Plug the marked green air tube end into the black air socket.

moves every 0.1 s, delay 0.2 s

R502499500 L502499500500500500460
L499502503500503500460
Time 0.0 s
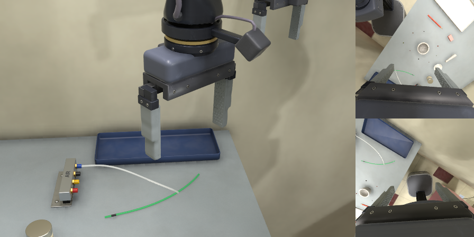C530 R549573454500600500575500566110e627504453 L503576370500600500425500434110e570496336

L495506508500508500460
L487515517500518500500
L480524527500528501500
L475531534500535501460
L474533535500537500460
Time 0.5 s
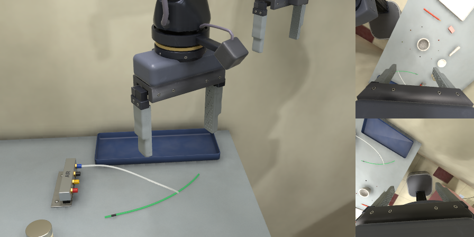C530 R549573454500600500575500566110e627504453 L498581375501600500414500449091e565497339

L475535535500538500460
L476536533501537501472
L476538532501538501500
L477539530501537501500
L479541528500537501500
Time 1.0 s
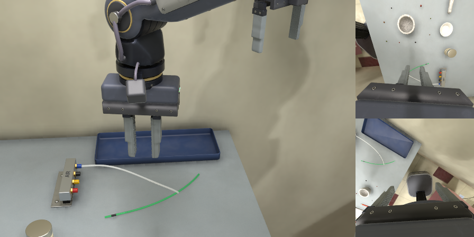C530 R549573454500600500575500566110e627504453 L484600393501600500401501514027e543503351

L480543527500537501500
L482546524501537501500
L485548519501537501500
L490545514500533501500
L494538509500528501500
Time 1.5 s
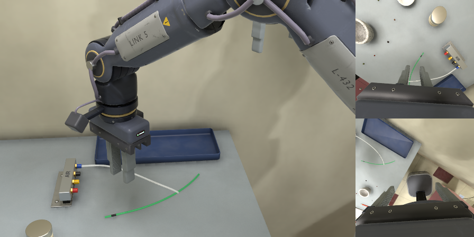C530 R549573454500600500575500566110e627504453 L473623407501600500432500573027e523519363

L498528505501520500500
L500518501501513500500
L500509500500507501500
hold
hold
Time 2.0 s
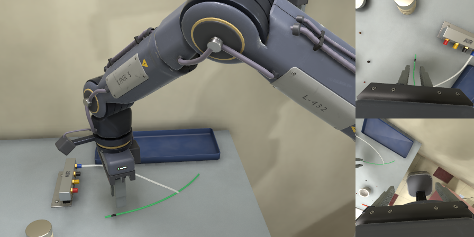C530 R549573454500600500575500566110e627504453 L470639410500600500466500594027e514532366

hold
hold
L502498500
hold
L502498500
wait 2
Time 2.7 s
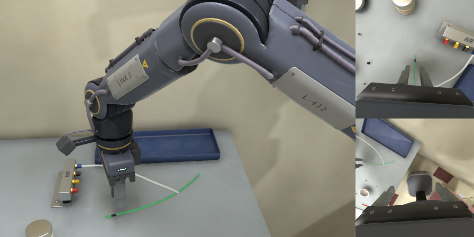C530 R549573454500600500575500566110e627504453 L471640410500600500466500594027e514532366

hold
L501505499
L501512499
L501517500
L501518500
L501514500501500500500
L501509499
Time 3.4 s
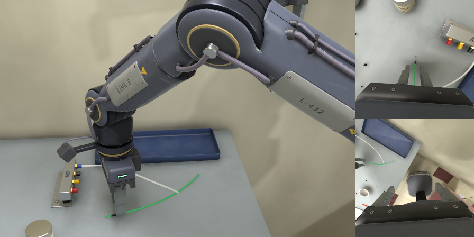C530 R549573454500600500575500566110e627504453 L471644410500600500466500594027e512534367

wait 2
R501500500
hold
L501500500500500500474
hold
L501499500
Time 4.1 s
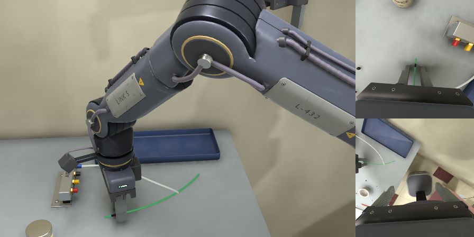C530 R549573454500600500575500566110e627504453 L471648410500600500466500594027e511537368

hold
hold
hold
hold
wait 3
L501498501
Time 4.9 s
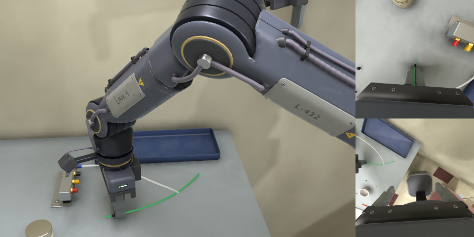C530 R549573454500600500575500566110e627504453 L470648410500600500466500594003e511537368

L501494502
L500489505500501500500
L496485515500504500500
L492485525500507500500
L490488531500508500500
L489492532500508500500
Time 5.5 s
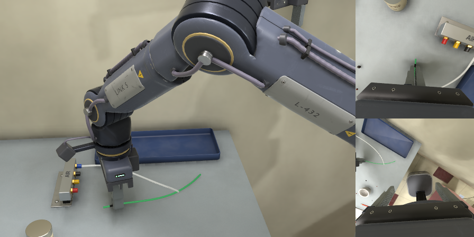C530 R549573454500600500575500566110e627504453 L469644415500600500470500595003e511536369

L487496532500508500500
L486498532500508501500
L486499526500507501500
L487499519500506501500
L490500511500504500500
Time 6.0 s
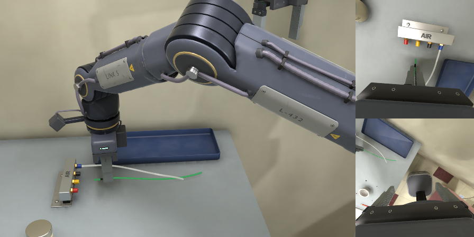C530 R549573454500600500575500566110e627504453 L462641431501600500484500599003e509545379

L493500505500502500500
hold
hold
hold
L497499499500501501500
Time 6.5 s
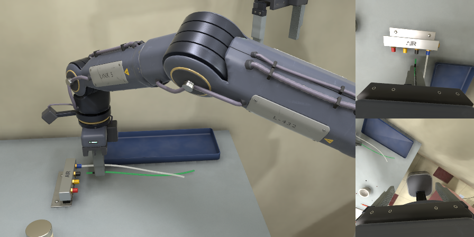C530 R549573454500600500575500566110e627504453 L457642435501600500489500599003e508552385

L494499499
L494500499
L495499500
L496499500
L497499499
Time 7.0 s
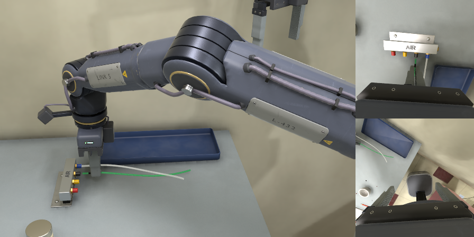C530 R549573454500600500575500566110e627504453 L455642435500600500490500600003e508553385

L496499499
L496498499
L495498499
L495498499
L496498500
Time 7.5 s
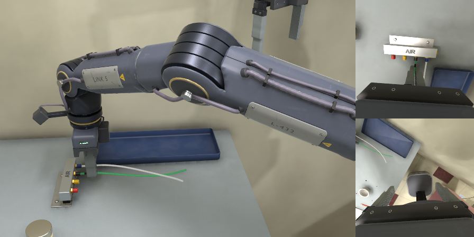C530 R549573454500600500575500566110e627504453 L452642435500600500490500600003e508556386

L495498500
L494498499
L494498499
hold
hold
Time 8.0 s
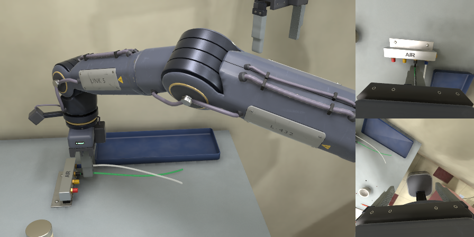C530 R549573454500600500575500566110e627504453 L451642435501600500490500600003e508558387

L500498500
L502498500
hold
hold
hold
hold
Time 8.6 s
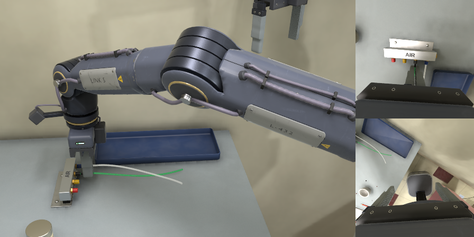C530 R549573454500600500575500566110e627504453 L451642435500600500490500600003e508557387

L501498500500500500517
L500498500
hold
hold
hold
hold
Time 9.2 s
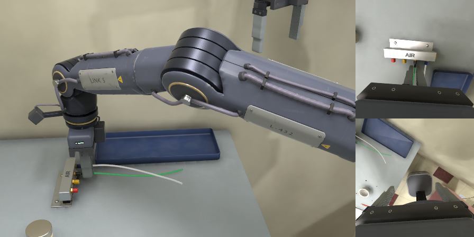C530 R549573454500600500575500566110e627504453 L450642435500600500490500600015e508558387

hold
L502498499
L502493499
L502486500
L504475501
L507464500
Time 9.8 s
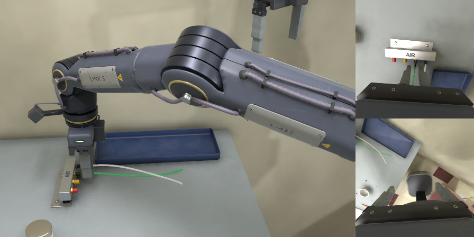C530 R549573454500600500575500566110e627504453 L451640435500600500490500600020e508557387

L512455501
L518454501
L518463502
L513478500
L507490500500500500500
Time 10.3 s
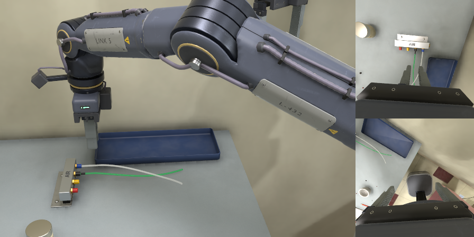C530 R549573454500600500575500566110e627504453 L456620435500600500490500600020e511544384

L503496500
hold
hold
hold
hold
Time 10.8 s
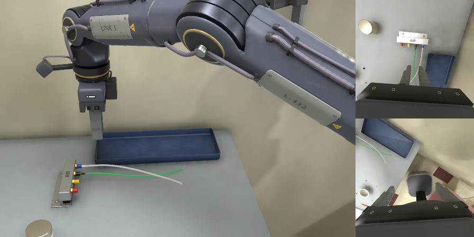C530 R549573454500600500575500566110e627504453 L458617436500600500490500600020e513539382

hold
hold
hold
hold
hold
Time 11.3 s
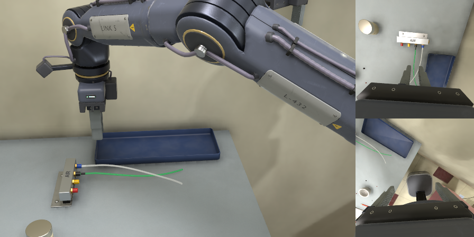C530 R549573454500600500575500566110e627504453 L458617436500600500490500600020e513539382

done
